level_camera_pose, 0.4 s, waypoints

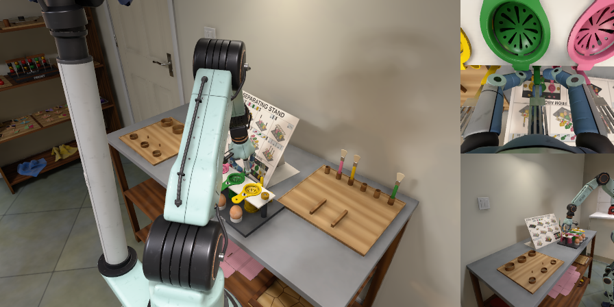R 41 680 912, 13 98 15, -24 -12 96, 22, tips 0 -19 146, 17 10 147, -17 9 147. Base. Camera 1596, -1 55 83, 100 2 0
R510670478513598515476488596022t500500500i500500500m500500500 B500500500

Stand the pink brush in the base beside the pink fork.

R510669478513598515476488596024t500498500i502501500m498501500
